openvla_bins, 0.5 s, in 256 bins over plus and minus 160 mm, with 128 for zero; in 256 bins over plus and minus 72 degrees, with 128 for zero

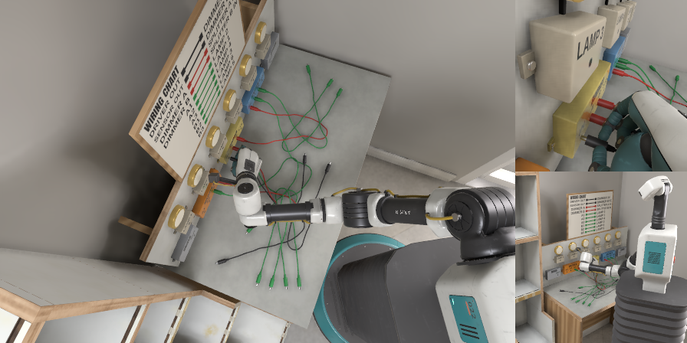R -70 -37 1205, -33 -3 94, 35 -93 9, 1, tips 18 35 106, 19 56 108, 6 45 63, -10 43 56, -22 42 51. Base. Camera 1985, -6 -28 -96

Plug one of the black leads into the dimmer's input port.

126 128 128 128 128 128 0 129 138 121 130 119 121 128 128 128 128 128 129 128 128 128 128 128 128
